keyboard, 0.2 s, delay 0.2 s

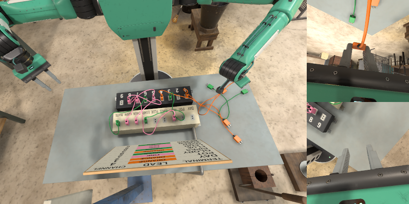R -474 493 341, 20 97 -16, -66 1 -76, 38. L 390 618 414, 56 77 30, -48 1 88, 24. Camera 818, -6 90 44, 100 7 0

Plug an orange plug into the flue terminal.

L> a51 r13 s21 k3 e3 j8 x24
